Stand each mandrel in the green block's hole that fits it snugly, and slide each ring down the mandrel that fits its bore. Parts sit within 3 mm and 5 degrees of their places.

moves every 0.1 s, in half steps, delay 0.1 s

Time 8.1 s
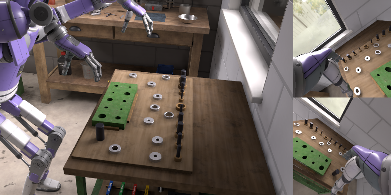C531 R449610475500600500599500486096t515488623i521606624m504606625r487607622e355576454 L493605573500600500401500514096t515512623i521394624m504394625r487393622e445587642

hold
R500494500 L500494500e505506496
R498480499e499488497 L500480500e511512488
R498464499e500476496 L498464499e512506482
R500452500e500462500 L498450499501500498500e511496476
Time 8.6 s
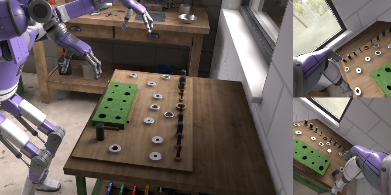C531 R449606475500600500599500486096t515488623i521606624m504606625r487607622e355573454 L493600573500600500401500514096t515512623i521394624m504394625r487393622e447588639

R499448502501500498500e499456502 L499446502e507490474
R499450502e498456503 L499450502500500500500e505484478
R500456500e499458502 L500456500e503480481
R501460498e500458500 L501464498e501482482
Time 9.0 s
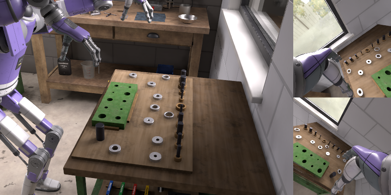C531 R449596475501600501599499486096t515488623i521606624m504606625r487607622e355566455 L493590573501600500401501514096t515512623i521394624m504394625r487393622e448586635

R501464498e500456500 L501466498e502484480
R502472501499500502500e500458500 L502474501e501490482
R502490501e503478499 L503492499e503506481
L503502499501500503500e502510488
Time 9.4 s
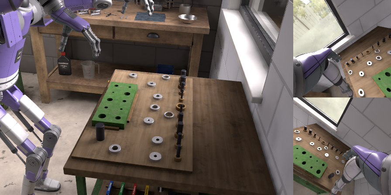C531 R449589475500600500599500486096t515488623i521606624m504606625r487607622e355555455 L493583573501600500401501514096t515512623i521394624m504394625r487393622e448583631

Le501506494
hold
hold
hold
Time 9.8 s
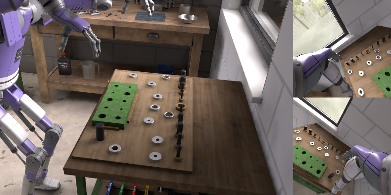C531 R449590475500600500599500486096t515488623i521606624m504606625r487607622e355556455 L493584573499600500401499514096t515512623i521394624m504394625r487393622e449584630

L500500500 B501499500
B502495499
B503491498
B504488498
B506484498
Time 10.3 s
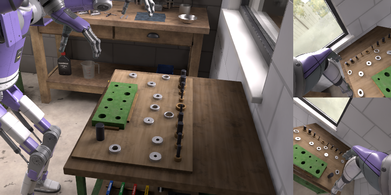C531 R450589473500600500599500486096t515488623i521606624m504606625r487607622e355556453 L494584571500600500401500514096t515512623i521394624m504394625r487393622e449584628

B507480497
B508477496
B509475495
R500500500 B510471495
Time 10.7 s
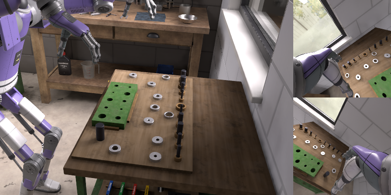C531 R450589463500600500599500485096t515488623i521606624m504606625r487607622e356556444 L495584561500600500401500515096t515512623i521394624m504394625r487393622e451584618

B511469495
B512467495
B513465494
B513464494
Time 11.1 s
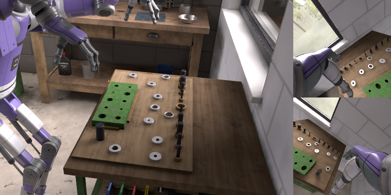C531 R452589448500600500599500484096t515488623i521606624m504606625r487607622e357556430 L498584545500600500401500516096t515512623i521394624m504394625r487393622e455584603

B514463494
B514462493
B514461493
B514461493
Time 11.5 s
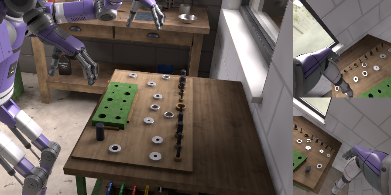C531 R453589429500600500598500482096t515488623i521606624m504606625r487607622e358556413 L501584525500600500402500518096t515512623i521394624m504394625r487393622e459584584

B513462494
B513463494
B513464494
B513465494
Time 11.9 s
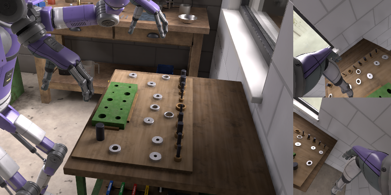C531 R453589410500600500598500480096t515488623i521606624m504606625r487607622e358556396 L503584505500600500402500520096t515512623i521394624m504394625r487393622e463584564

B512467494
B511470495
B510473496
B509475496
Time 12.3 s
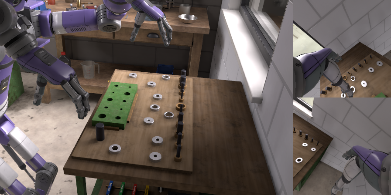C531 R454590392500600500598500478096t515488623i521606624m504606625r487607622e358556381 L506584487500600500402499522096t515512623i521394624m504394625r487393622e466584547

B508478496
B506481497
B505485497
B504489498
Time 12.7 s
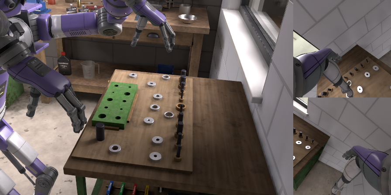C531 R454590381500600500597500477096t515488623i521606624m504606625r487607622e358556370 L507584475500600500403499523096t515512623i521394624m504394625r487393622e468584536

B503493499
B501497500
hold
hold
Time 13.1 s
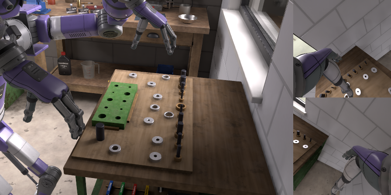C531 R454590377500600500597500477096t515488623i521606624m504606625r487607622e358556367 L507584471499600500403499523096t515512623i521394624m504394625r487393622e468584532

hold
hold
hold
Lm500503500
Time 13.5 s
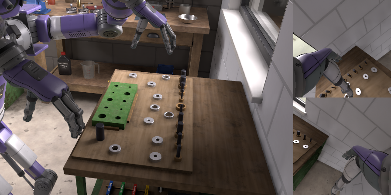C531 R454589378500600500597500477096t515488623i521606624m504606625r487607622e358556367 L507584471500600500403500523096t515512623i521394624m504394625r487393622e468584532

Li498500500m500520498r500513502
Li496500500m500547483r500540494
Li495500500m502556459r502561468
Lm502540454r503552450
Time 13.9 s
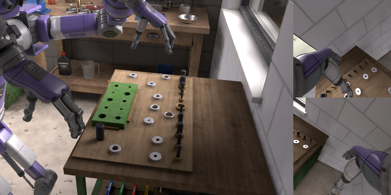C531 R454589378500600500597500477096t515488623i521606624m504606625r487607622e358556367 L507584471500600500403500523085t515512623i518395624m504429617r487421621e468584532

Li498500500m502516467r503525454
Lr501505474
Lm500501496r500500491
Lm500500498r500500496
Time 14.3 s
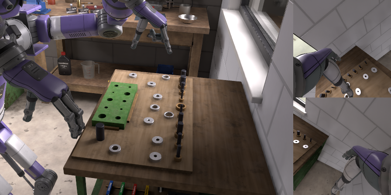C531 R454589378500600500597500477096t515488623i521606624m504606625r487607622e358556367 L507584471500600500403500523072t515512623i516395624m506456576r490460569e468584532

L501504498500502500500m500500499
L506514494504512500500e499500511
L511532488507528499500e499500518
L519552483508542502500e498500529
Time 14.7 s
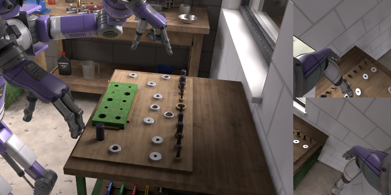C531 R454589378500600500597500477096t515488623i521606624m504606625r487607622e358555367 L508586470500600502404499530072t515512623i516395624m506456574r490460566e468584534

L523572483509550505500e496500541
L526582487505554503500e495500543
L526588494498552503500e493504551
L528582504492546502500e492500548
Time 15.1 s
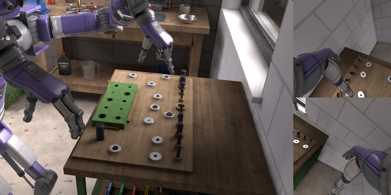C531 R454590378500600500597500477096t515488623i521606624m504606625r487607622e358556367 L512599467499600508419495558072t515512623i515394624m506456574r490460566e467584540

L527576513490534501500e492506544
L524554514488524500500e491500536
L516542513491514500500e494506527
L508516507494508499500e497502514
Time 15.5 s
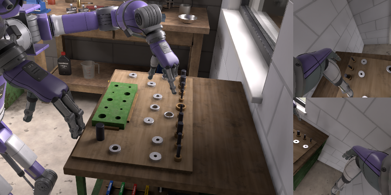C531 R454590378500600500597500477096t515488623i521606624m504606625r487607622e358556367 L517615469499600503438497578072t515512623i515394624m506456574r490460566e466584548

Le500502504
hold
hold
hold
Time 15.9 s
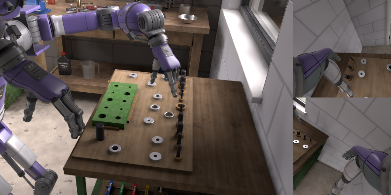C531 R454590378500600500597500477096t515488623i521606624m504606625r487607622e358556367 L518617470500600500440500580072t515512623i515394624m506456574r490460566e465585550

hold
L503504499t500498501i500502501
L505508498t500493501i500507501
L510512499t500488501i500511501
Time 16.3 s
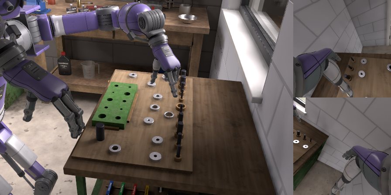C531 R454589378500600500597500477096t515488623i521606624m504606625r487607622e358556367 L519618470500600500440500580071t515512623i515396624m506456574r490460566e465585550

L512518500t500486501i500512501
L517524498i500513500
L520530497i500513500
L524536497t500497498i500512500
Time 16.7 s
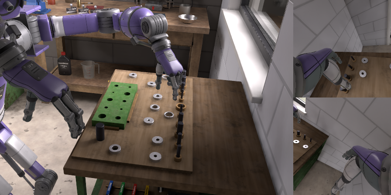C531 R454589378500600500597500477096t515488623i521606624m504606625r487607622e358556367 L522623469500600500440500580046t515496625i516414625m506456574r490460566e466588548

L527538497t500492499i500512500
L528540495t500489500i500511500
L527540497t500489500i500505500
L527542497t500489500i500504500e500514484
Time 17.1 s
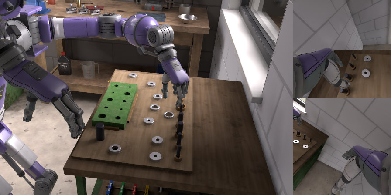C531 R454589378500600500597500477096t515488623i521606624m504606625r487607622e358556367 L528630468500600500440500580031t515488624i516426625m506456574r490460566e467591545

L527538497t500499500i500501500
L524538497t500494499i500511498m500500499r500500499
L520540497t500499500i499501500m501500500r499500500
L518532496t500496500m500500501r500500501
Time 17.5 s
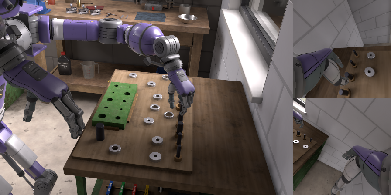C531 R454590378500600500597500477096t515488623i521606624m504606625r487607622e358556367 L534640468500600500440500580020t515480624i516433624m506456574r490460566e468596539

L517528498t500493499i500504499m500500499r500500499
L512522500t501482496i502517495m500500497r500500497
L508518498t500498500i500501500m499500500r500500499
L504512500t499504501i499492502m500500502r500500501
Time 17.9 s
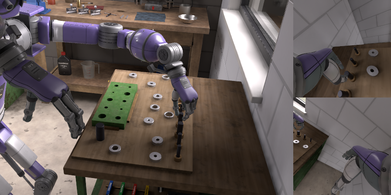C531 R454589378500600500597500477096t515488623i521606624m504606625r487607622e358556367 L536645467500600500440500580005t516469622i516441622m507456572r490460564e468598537

L503508499t499509502m500500502
hold
hold
hold
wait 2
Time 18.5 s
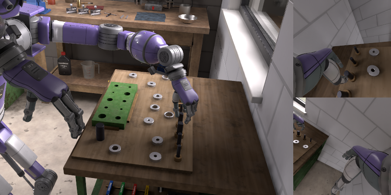C531 R454589378500600500597500477096t515488623i521606624m504606625r487607622e358555367 L537646467500600500440500580019t515477624i515429626m506456574r490460566e468599536

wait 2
L499512502
L497524501t500497500i500504500
L497536501t500495500i500506500
L500538500i500506500
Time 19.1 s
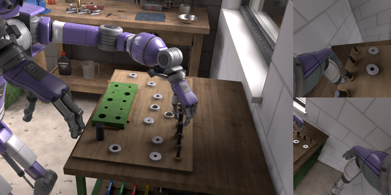C531 R454589378500600500597500477096t515488623i521606624m504606625r487607622e358555367 L536651467500600500440500580015t515475624i515432626m506457574r490460566e468601536

L500532500t500496500i500506500
L500520500t500497500i500506500
L500512500t500497500i501506500
Lt500496500i500501499
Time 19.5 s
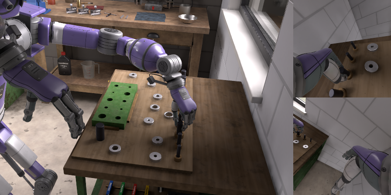C531 R454589378500600500597500477096t515488623i521606624m504606625r487607622e358556367 L536656467500600500440500580009t515471624i515437626m506457574r490460566e467604536

Lt500497499i501506498
Lt501489497i502513496m500500497r500500498
Lt502483494i504520493r500500497
Lt502481494i503520493m500500497
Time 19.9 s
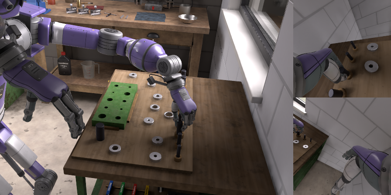C531 R454589378500600500597500477096t515488623i521606624m504606625r487607622e358556367 L536656467500600500440500580007t515470624i516439625m506456573r490460565e467604536

Lt502481494i503520492m500500497r500500497
L497496501m500500497r500500497
L499492502m500500497
L500482500m500500497r500499497
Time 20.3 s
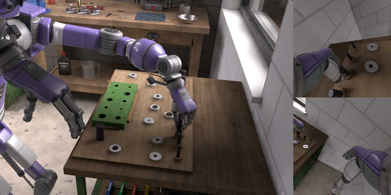C531 R454589378500600500597500477096t515488623i521606624m504606625r487607622e358556367 L536656467500600500440500580006t515469624i515440625m507456569r490460561e467604536

L497470501
L485456506m500500497r500499497e500472525
L467446509
L443448516m500500497r500499498
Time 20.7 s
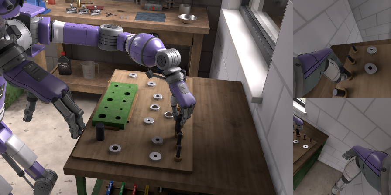C531 R454590378500600500597500477096t515488623i521606624m504606625r487607622e358556367 L534648468500600500440500580007t515470624i516440625m507456566r490459558e468601538

L420456524
L407468528
L402476528m500499499r500499499e473482579
L399482529e471484573
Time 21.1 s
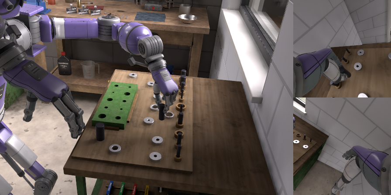C531 R454589378500600500597500477096t515488623i521606624m504606625r487607622e358556367 L517640473501600500440500580007t515470624i516440625m507456564r490458556e464596554

L402486528e469490568
L402492528e469496560
L402492528e467494555
L408496527e468496549
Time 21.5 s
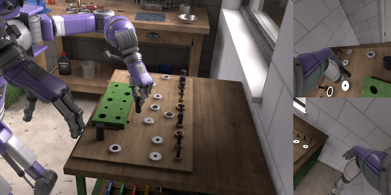C531 R454589378500600500597500477096t515488623i521606624m504606625r487607622e358556367 L493637480501600500440501580007t515470624i516440625m507455563r490457556e456593572

L418502523e472500537
L443506516e481502526
L466508508e490502515
L486506504
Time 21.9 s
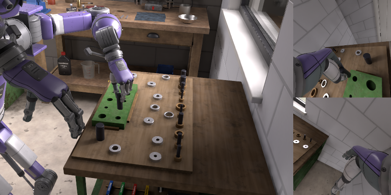C531 R454590378500600500597500477096t515488623i521606624m504606625r487607622e358555367 L480638484500600500440500580007t515470624i516440625m507455563r490457556e452593577

hold
hold
hold
Lt503481493i503519493
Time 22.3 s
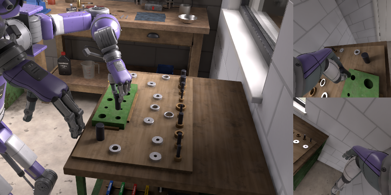C531 R454589378500600500597500477096t515488623i521606624m504606625r487607622e358556367 L479639484500600500440500580007t515470624i516440625m507455563r490457556e451594578

hold
hold
L501520498500500504500
L501542498501500507500
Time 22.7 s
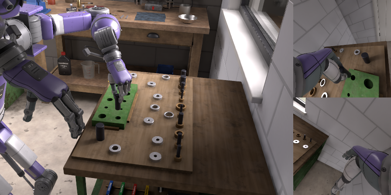C531 R454589378500600500597500477096t515488623i521606624m504606625r487607622e358556367 L479639484500600500440500580007t516469624i515439625m507455563r490457556e451594578

L503546499
L502538501499500502500
L500528500
L499520502
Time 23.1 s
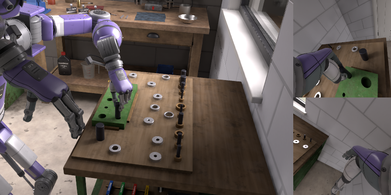C531 R454589378500600500597500477096t515488623i521606624m504606625r487607622e358556367 L480648484496600500440498580007t516469623i515439626m507455563r490457556e452598577

hold
hold
hold
L500516500t501491498i502511497
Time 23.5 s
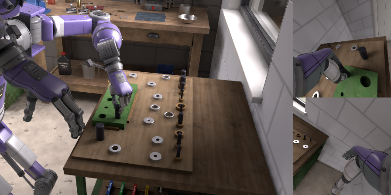C531 R454589378500600500597500477096t515488623i521606624m504606625r487607622e358556367 L480650484496600500440498580007t516469623i515439626m507455563r490457556e451599577

L500528500t501500500i500501500
L500522500t500501500i500499500
L500510500t500501500i500498500
Lt500501500
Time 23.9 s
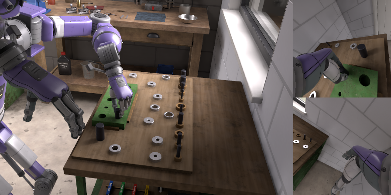C531 R454589378500600500597500477096t515488623i521606624m504606625r487607622e358556367 L480654484496600500440498580010t516471624i515438626m507455563r490457556e451601577

L498500499t500502500i500497500
L500484500t500507500i500493500m500502503r500502504
L499464497t499504500i499497500m500502504r500501505
L491444484500502500500t500507500i500494499m500501507r500501505e511472488
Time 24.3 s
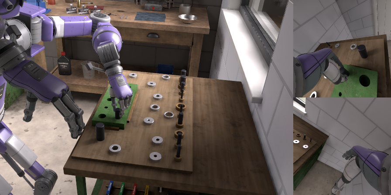C531 R454589378500600500597500477096t515488623i521606624m504606625r487607622e358556367 L480652484496600500440498580016t516475624i515433626m507456564r490458557e451601577

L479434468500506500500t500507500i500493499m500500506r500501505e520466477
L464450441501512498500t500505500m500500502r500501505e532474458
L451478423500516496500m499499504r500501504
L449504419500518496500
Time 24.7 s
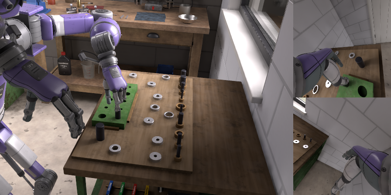C531 R454589378500600500597500477096t515488623i521606624m504606625r487607622e358555367 L472641472498600500447499585026t515482624i515425625m507457570r490459565e458595569

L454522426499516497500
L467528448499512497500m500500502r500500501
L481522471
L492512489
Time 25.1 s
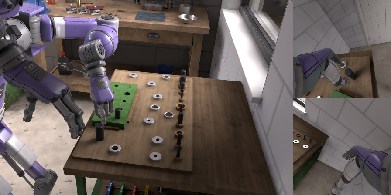C531 R454590378500600500597500477096t515488623i521606624m504606625r487607622e358555367 L465645461500600500455500589026t515482624i515425625m506456574r490460566e463598559

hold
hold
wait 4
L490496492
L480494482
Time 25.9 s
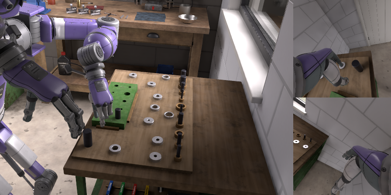C531 R454589378500600500597500477096t515488623i521606624m504606625r487607622e358555367 L465646460500600500454500589026t515482624i515425625m506457574r490459566e463599557

L466492467e515490460
L456494460500502500500
L465502469
L480508482
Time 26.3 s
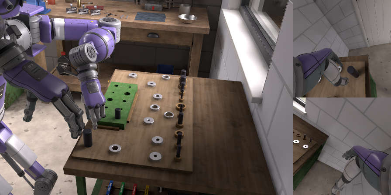C531 R454590378500600500597500477096t515488623i521606624m504606625r487607622e358556367 L458645454500600500455500589026t515482624i515425625m506457574r490459566e466598550

L492508493
hold
hold
hold
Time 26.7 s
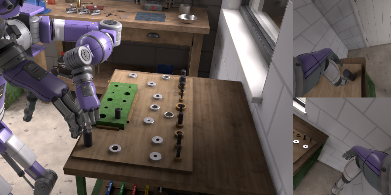C531 R454589378500600500597500477096t515488623i521606624m504606625r487607622e358556367 L455646452500600500455500589026t515482624i515425625m506457574r490459566e466599546

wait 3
L500512500
L500524500t500498500i500502500
L499534502t500496500i500504500
L502538501t500496500
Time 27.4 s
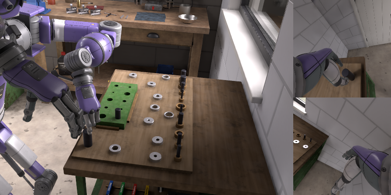C531 R454589378500600500597500477096t515488623i521606624m504606625r487607622e358556367 L455649452500600500455500589026t515482624i515425625m506457574r490459566e466601547

L500534500t500496500i500504500
L500522500t500497500i500503500
Lt500497500i500503500
Lt500497500i500503500
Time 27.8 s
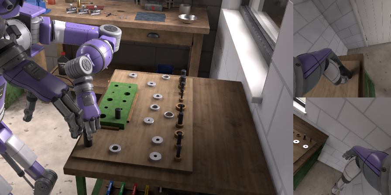C531 R454589378500600500597500477096t515488623i521606624m504606625r487607622e358556367 L455655452500600500455500589019t515477624i515429625m506457574r490459566e465605547

L500500500t500497500i500503500
Lt499497500i499504500
Lt499497500i499499500
Lt500501500i499500500
Lt501494498i501508498m500500499r500500499
Lt501486496i502515496m500500497r500500497
Lt501481494i503520494
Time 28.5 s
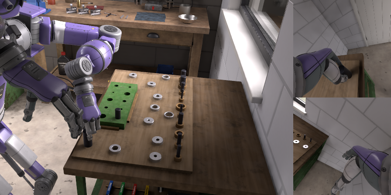C531 R454589378500600500597500477096t515488623i521606624m504606625r487607622e358556367 L456656452500600500455500589014t515473624i515432625m506457574r490459566e465605547

L500498500t501482495m500500497r500500497
L500494500m500500497r500500497
L500484500m500500497
L501470503t502482495m500500497r500500497
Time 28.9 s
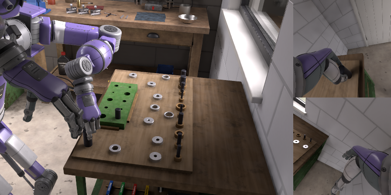C531 R454589378500600500597500477096t515488623i521606624m504606625r487607622e358556367 L456655452500600500455500589012t515472624i515433625m506456570r490459562e465605547

L505450512m500500497r500499497
L509434525e498450529
L515438552m500500497r500499497
L523448574
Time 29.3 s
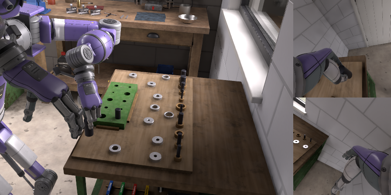C531 R454589377500600500597500477096t515488623i521606624m504606625r487607622e358556367 L457644456500600500455500589012t516472624i515433625m506456566r490458558e465599550

L527464588
L529474592m500499498r500499499
L528486586
L523496574
